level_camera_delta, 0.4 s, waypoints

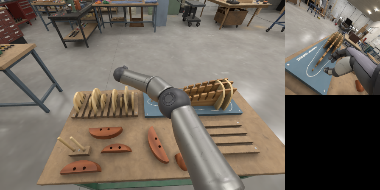R 24 461 500, 17 94 30, 98 -19 3, 26, tips 13 20 105, 20 59 106, 5 58 106, -8 34 55. Base. Camera 649, 0 72 69, 100 1 0

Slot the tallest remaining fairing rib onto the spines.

R495500500500500500499t500500500i500500500m500500500r500500500 B503594502
